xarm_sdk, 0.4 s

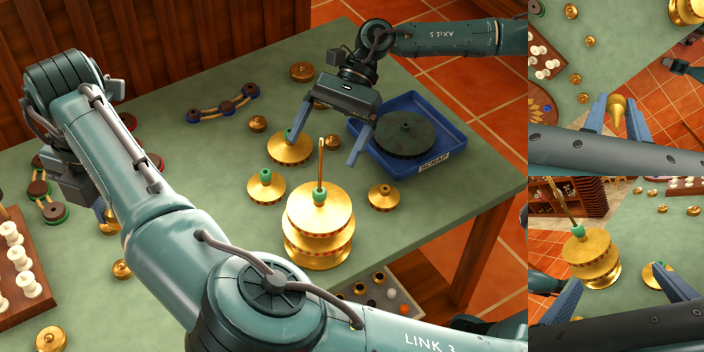R 488 -141 113, 5 86 -50, 100 -6 -1, 102. L 592 224 295, -1 0 -100, -99 -11 1, 27. Base. Camera 195 504 891, 35 -54 -77, -87 -49 -5
right.set_servo_cartesian([488.0, -140.6, 113.3, -179.3, -59.8, 86.2])
right.set_gripper_position(788)
left.set_servo_cartesian([592.1, 224.0, 295.3, 179.6, 0.0, -83.7])
left.set_gripper_position(208)
base.move(0.0, 0.0, 0.0)

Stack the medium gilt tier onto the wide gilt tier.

right.set_servo_cartesian([555.3, -200.0, 83.7, -179.3, -60.0, 74.5])
left.set_servo_cartesian([592.2, 223.8, 295.5, 179.6, 0.0, -83.7])
left.set_gripper_position(0)
base.move(0.0, -0.1, 0.0)
